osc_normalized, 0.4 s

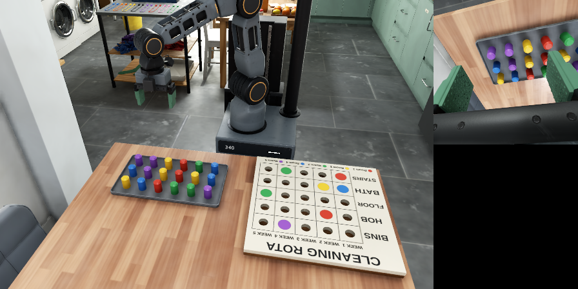R 323 -263 1143, 0 0 -100, 0 100 0, 94. Base. Camera 1215 131 1665, -79 -18 -59, -21 98 -1

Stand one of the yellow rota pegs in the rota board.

[0.246, 0.304, -0.168, -0.001, 0.001, 0.018, -0.18, 0.000, 0.000, 0.000]
